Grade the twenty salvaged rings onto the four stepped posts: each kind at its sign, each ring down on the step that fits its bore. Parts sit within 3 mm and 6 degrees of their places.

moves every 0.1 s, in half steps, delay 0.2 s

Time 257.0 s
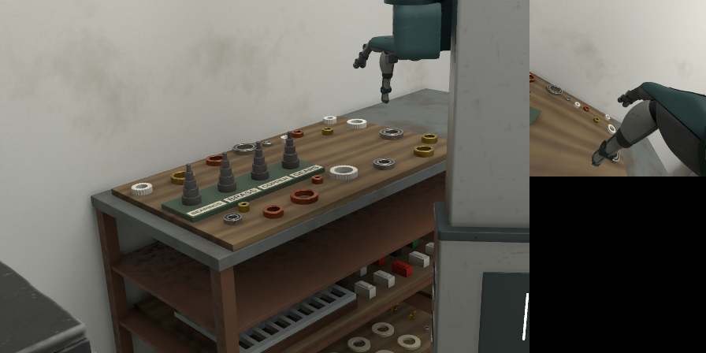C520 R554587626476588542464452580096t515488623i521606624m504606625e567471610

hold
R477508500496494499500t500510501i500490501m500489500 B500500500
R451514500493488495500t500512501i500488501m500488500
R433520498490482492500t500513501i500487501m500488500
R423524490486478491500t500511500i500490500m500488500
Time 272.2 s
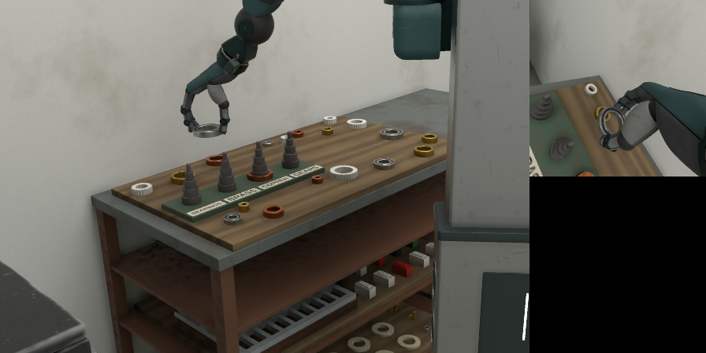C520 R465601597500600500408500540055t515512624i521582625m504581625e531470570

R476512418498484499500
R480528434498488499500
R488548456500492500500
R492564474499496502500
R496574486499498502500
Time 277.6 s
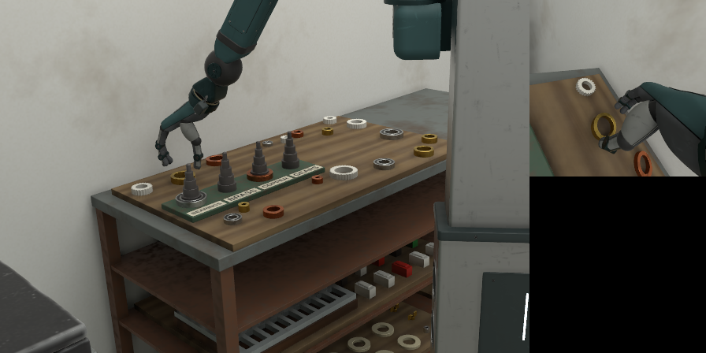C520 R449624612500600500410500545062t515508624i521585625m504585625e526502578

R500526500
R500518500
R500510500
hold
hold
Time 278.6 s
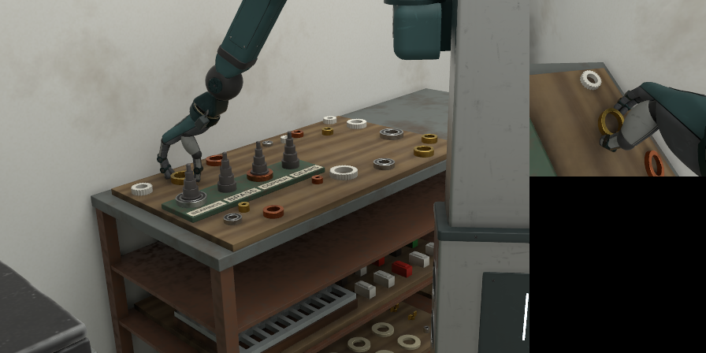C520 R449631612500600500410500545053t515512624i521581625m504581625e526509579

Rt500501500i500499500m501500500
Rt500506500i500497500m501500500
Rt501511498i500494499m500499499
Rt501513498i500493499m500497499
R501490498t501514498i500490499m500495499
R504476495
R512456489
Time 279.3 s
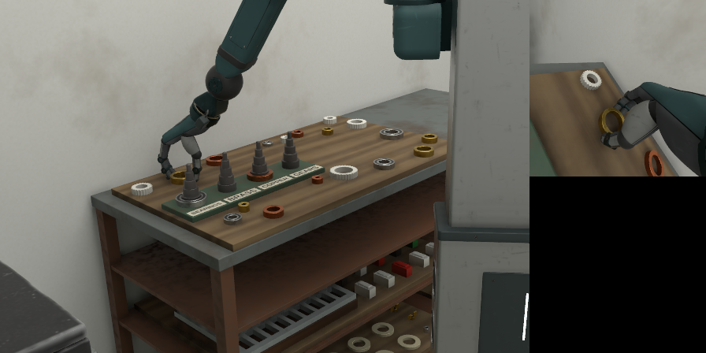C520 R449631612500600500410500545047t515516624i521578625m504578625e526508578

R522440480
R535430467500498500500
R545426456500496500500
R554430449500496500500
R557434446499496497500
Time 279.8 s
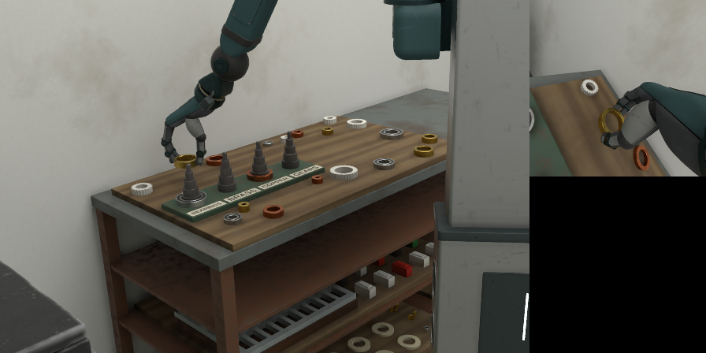C520 R455616607499600500410499544046t515516624i521578626m504577625e527487576

R558446444499494497500
R557458446
R548484453499496497500
R536510464499496497500
R523542476
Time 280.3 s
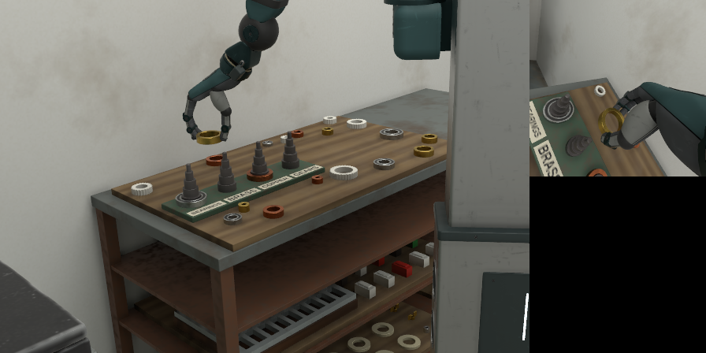C520 R470602593499600500408499540046t515516624i521578626m504577625e532469570

R513566487500498500500
R504574495
R501570496
R501552498
R502530501
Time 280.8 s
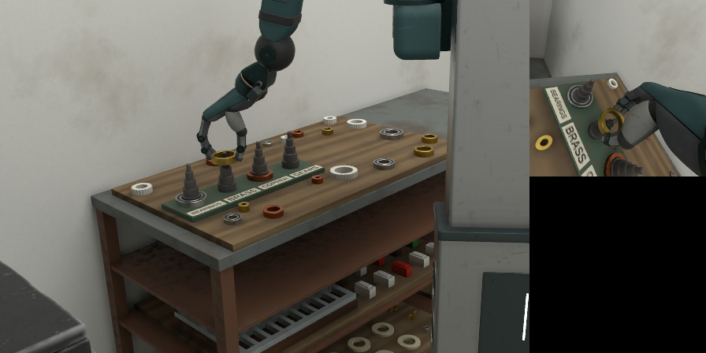C520 R475616589500600500407500538046t515516624i521578626m504577625e527481571

R502512501
hold
R500500500
hold
hold
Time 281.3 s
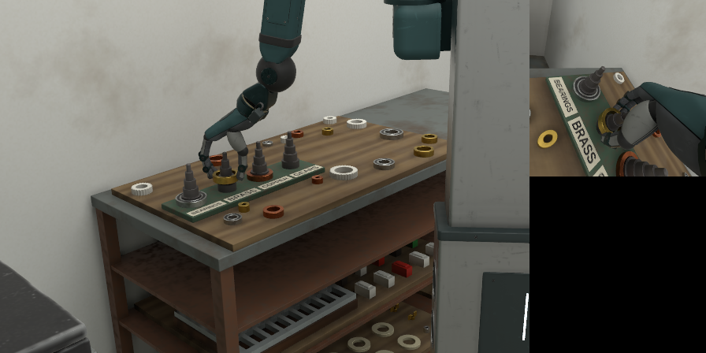C520 R475623589500600500407500538046t515516624i521578626m504577625e526485572

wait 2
R503502499
R503506499
R502508501
R502510501
R500510500
R500508500
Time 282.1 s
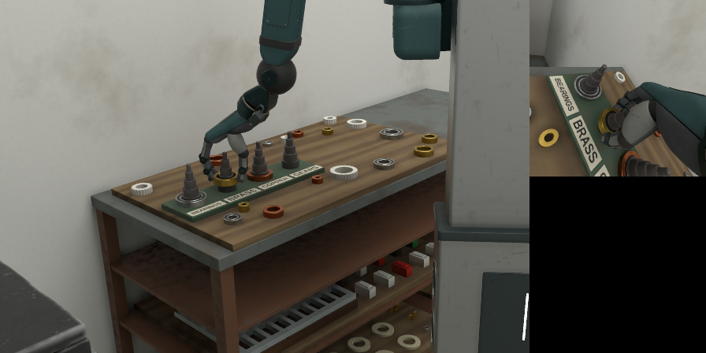C520 R475624589500600500408500538046t515516624i521578626m504577625e525487572

R500508500
R500510500
R502512501
R502508501
R500502500
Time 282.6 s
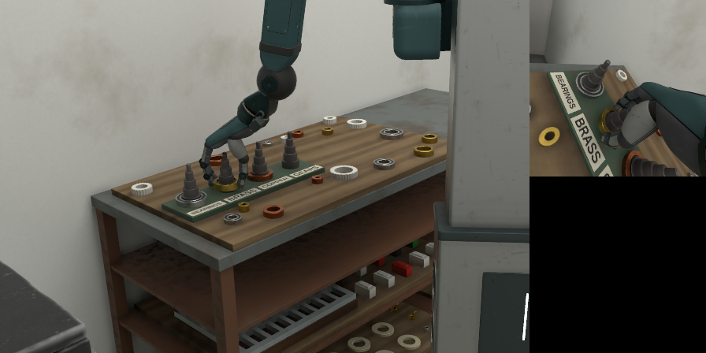C520 R475627589500600500408500538046t515516624i521578626m504577625e525490572

hold
hold
Rt500507499i499495499m500498500
Rt500501500i500500501m500499500
Rt500498500i500502500m500502500
Rt500496500i500504500m500504500
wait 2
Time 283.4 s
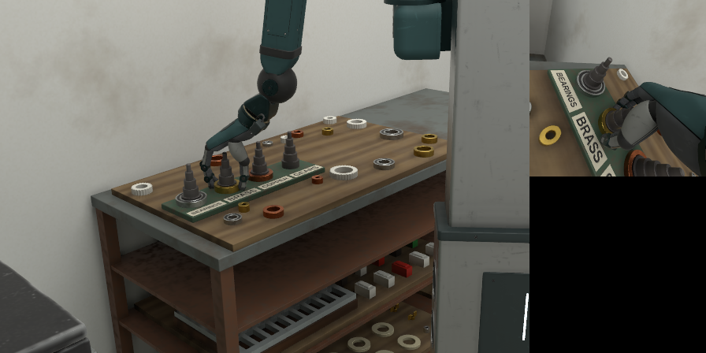C520 R475628589500600500408500538051t515513624i521580626m504579625e525490572

hold
Rm500501500
R500494500t500496500i500504500m500505500
R500484500
R500466500t500495500i500506500m500506500
R502444501
R504430499
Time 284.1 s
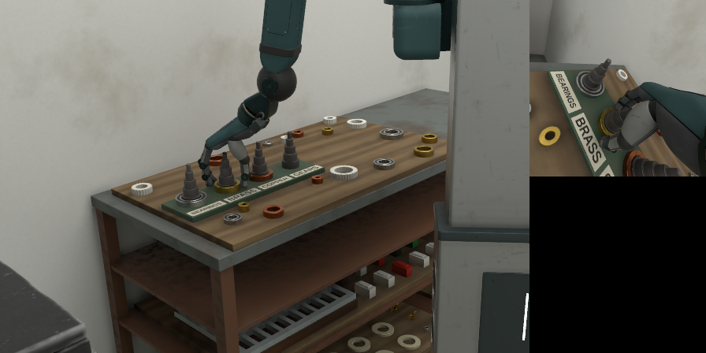C520 R475625589500600500408500538062t515508624i521585626m504585625e525487572

R510430501500502500500
R527438507498504499500
R549448513499506497500
R570462518500510500500
R586478521500512500500
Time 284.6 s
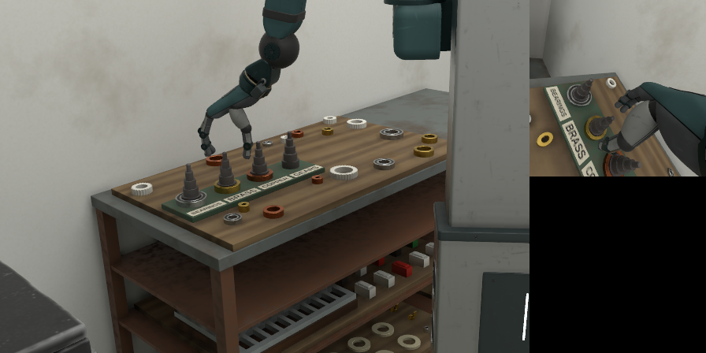C520 R479608590500600500408500540067t515506624i521588626m504588625e532470572

R595494524500514500500
R599504526500516500500
R601510526499518497500
R603514527499520497500
R603520527500522500500
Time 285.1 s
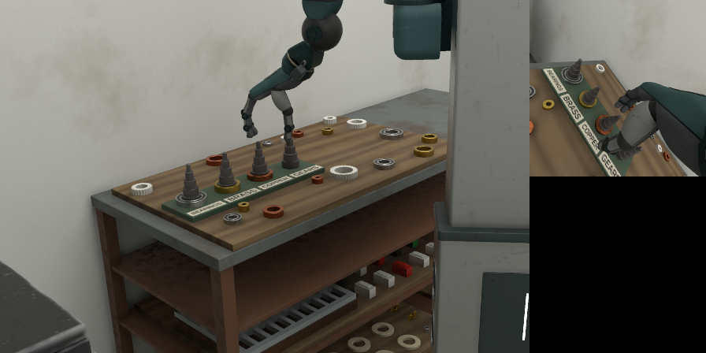C520 R503605595499600500414499552067t515506624i521588626m504588625e539465580

R601524526500522500500
R595532526501522498500
R586538526501520498500
R573546521501518498500
R554552514500514500500
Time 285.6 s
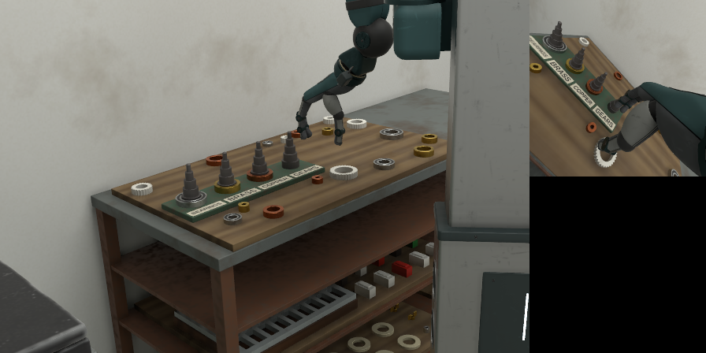C520 R529611602500600500427500568067t515506624i521588626m504588625e545472594

R535548510500510500500
R519536507
R508522503
hold
hold
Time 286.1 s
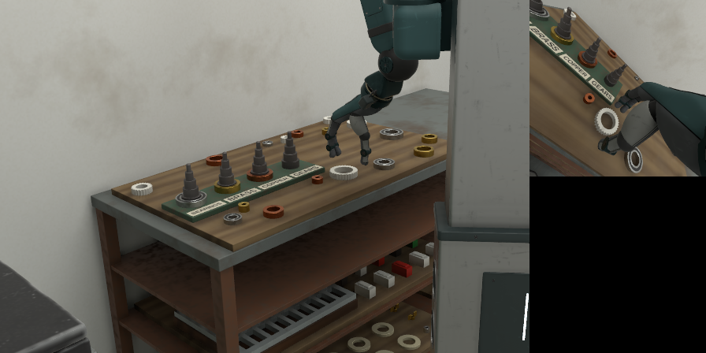C520 R539623604500600500433500575067t515506624i521588626m504588625e547485602

hold
hold
R489504513
R481508523
R488512517500500500500
R496516505
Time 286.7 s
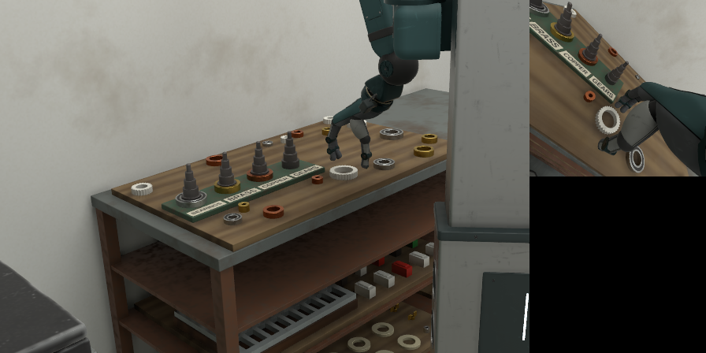C520 R538624606500600500433500575067t515506624i521588626m504588625e547485602

R500518500
R500516500
R503512499
R504508495
R505504493
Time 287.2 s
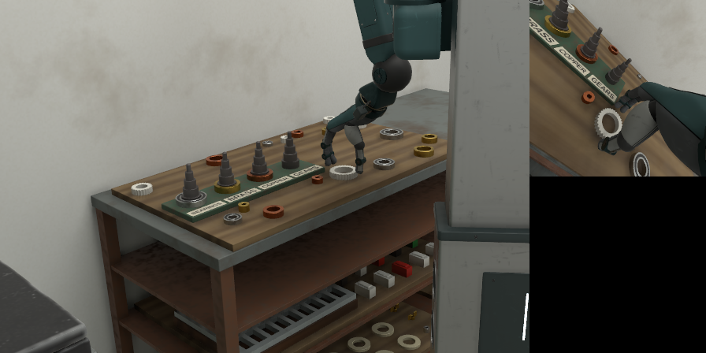C520 R537628608500600500433500575067t515506624i521588626m504588625e546489603

R507502492
R507502492
R506502494
R504500495
R503500499
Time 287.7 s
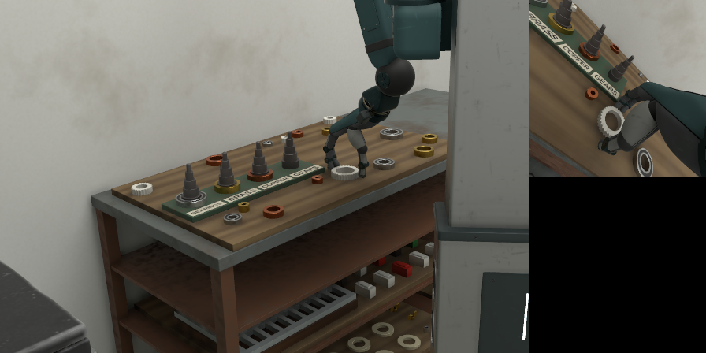C520 R538629606500600500433500575067t515506624i521588626m504588625e546491603

R499504502
R497508503
R497506503
R499504502
hold
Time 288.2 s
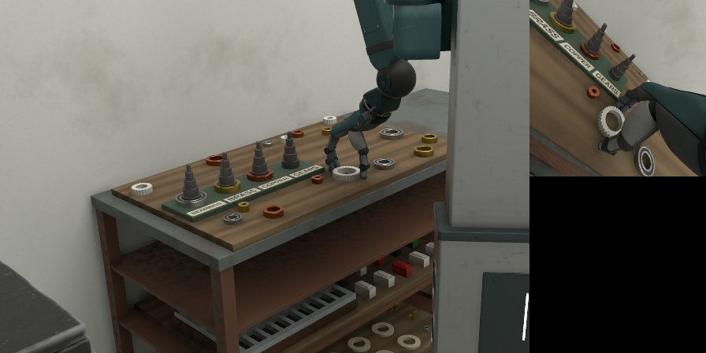C520 R538630606500600500433500575067t515506624i521588626m504588625e546492603

hold
Rt500506500i500495500m500495500
Ri500490500
Rt500506500m500495500
Rt500505500i500496500m500495500
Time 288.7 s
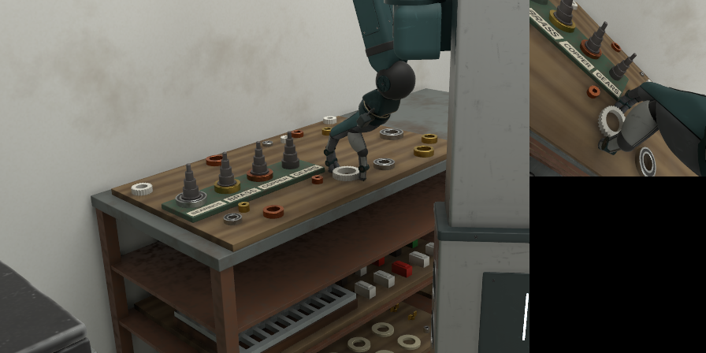C520 R538631606500600500433500575060t515510624i521584626m504585625e546492603

Rt500499500i500501499m500495500
Rt500503500i500498499m499500500
Rt501508500i500494500m500500499
Rt501514499i500491500m500499500
Rm500497500
R500490500t501514499i499490499m500496500
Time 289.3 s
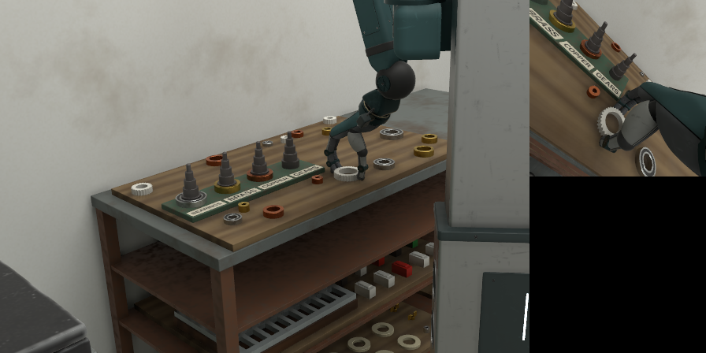C520 R538631606500600500433500575054t515512624i521581625m504581625e546492603

R497478501i499489499m500495500
R488460504500498500500m500496499
R475442510500496500500
R460430518500494500500
R445428523500494500500
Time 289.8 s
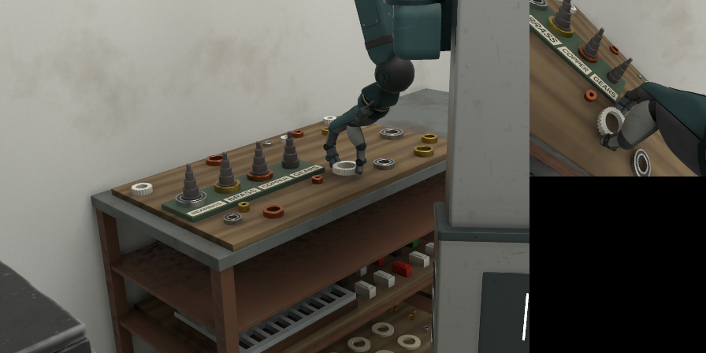C520 R536624607500600500433500574053t515512625i521580626m504580625e547483601

R436428527500492500500
R431434529500492500500
R431444529500494500500
R433458528500494500500
R443484523500494500500
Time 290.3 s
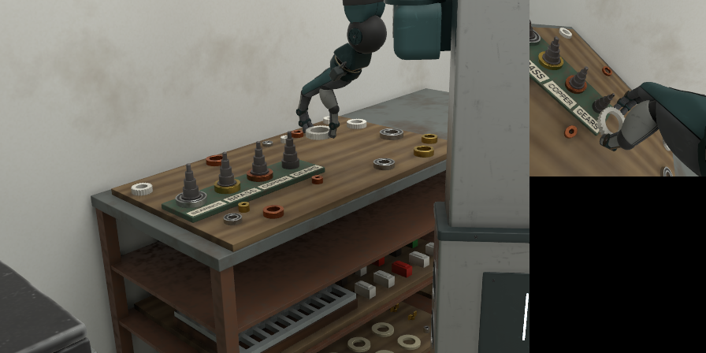C520 R520606614500600500428500569053t515512625i521580626m504580625e549464591

R456512519
R471542511
R486566504500498500500
R496574501
R500570500
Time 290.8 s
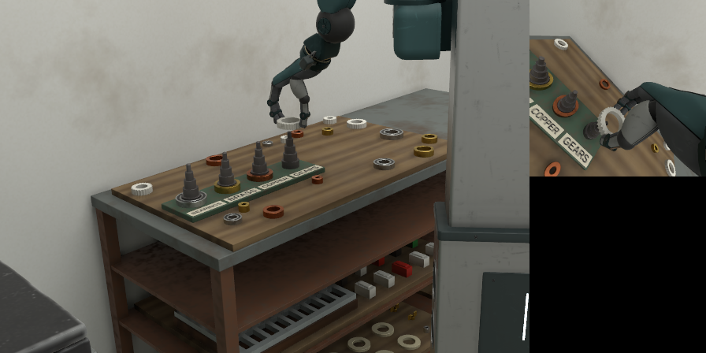C520 R508608619500600500426501567053t515512625i521580626m504580625e544471592

R500552500
R500530500
R503514499
hold
hold
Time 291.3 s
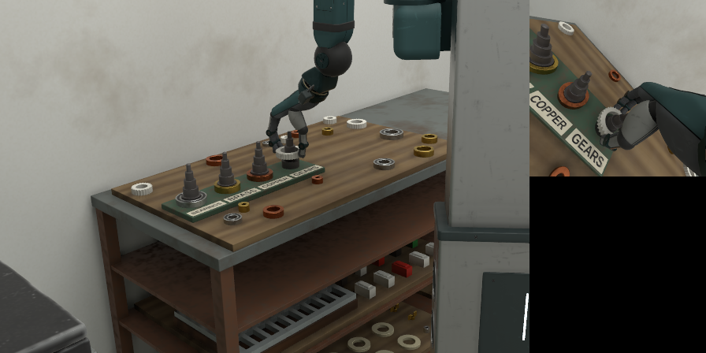C520 R508622619501600500425500566053t515512625i521580626m504580625e541482595

R500498500
hold
hold
Rt500514499m501497500
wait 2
R500502500
R501506498
